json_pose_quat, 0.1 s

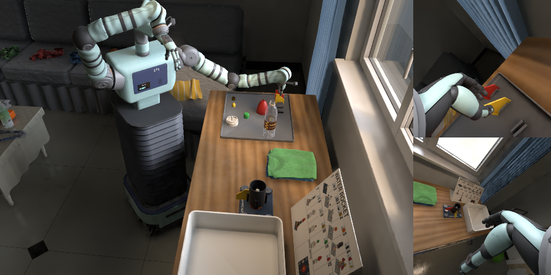R 405 -10 570, 0 -1 -100, 100 0 0, 81, tips 13 -10 103, 18 89 104, 3 90 105. L 259 759 82, -1 -1 -100, 78 -63 0, 22, tips 12 -22 104, 18 -56 105, 4 -57 105. Base. Camera 1586 -566 1242, -66 40 -63, 53 85 -2
{"right": {"position": [0.405, -0.010, 0.570], "rotation": [0.001, 0.707, 0.707, -0.003], "gripper": 0.081, "thumb": [0.013, -0.010, 0.103], "index": [0.018, 0.089, 0.104], "middle": [0.003, 0.090, 0.105]}, "left": {"position": [0.259, 0.759, 0.082], "rotation": [0.002, 0.903, 0.429, -0.008], "gripper": 0.022, "thumb": [0.012, -0.022, 0.104], "index": [0.018, -0.056, 0.105], "middle": [0.004, -0.057, 0.105]}, "base": [0.000, 0.000, 0.000]}

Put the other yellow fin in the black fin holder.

{"left": {"position": [0.259, 0.760, 0.075], "rotation": [0.004, 0.901, 0.433, -0.012], "gripper": 0.021, "thumb": [0.013, -0.022, 0.104]}}
